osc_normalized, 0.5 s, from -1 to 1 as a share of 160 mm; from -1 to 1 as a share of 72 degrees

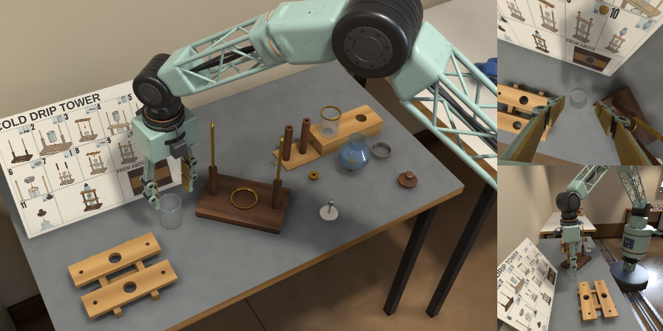R 952 158 119, 0 0 -100, -33 -95 0, 80. Base. Camera 300 893 1275, 35 -58 -74, -84 -54 3

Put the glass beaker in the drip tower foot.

[0.024, 0.023, -0.075, 0.001, -0.003, 0.201, 0.10, 0.000, 0.000, 0.000]
